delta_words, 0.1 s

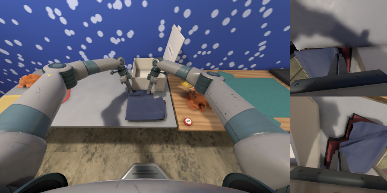R 26 598 571, -26 95 -17, 0 -17 -99, 6. L -117 594 575, 26 95 -17, 0 17 98, 5. Base. Head 0 49. Camera 670, 0 75 66, 100 0 0

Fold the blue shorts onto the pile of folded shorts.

R right 1 open 15 L right 0 open 15 B500500500
